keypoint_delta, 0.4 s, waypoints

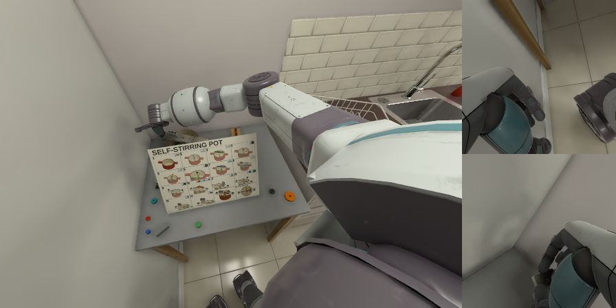R -394 645 650, -3 100 3, -52 -4 85, 9, tips 22 38 133, 28 80 135, 9 55 93. L -201 971 -177, 27 89 -36, 53 -45 -72, 30, tips 21 -33 153, 30 -83 154, 6 -83 155. Base. Head -36 51. Camera 1532, 0 78 63, 100 0 0

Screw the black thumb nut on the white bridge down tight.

R499500501497499506506500490t502507501i499492501m500500499 L501501499502497497497501504t500500500i500499500m500500500 B500499500 E504500
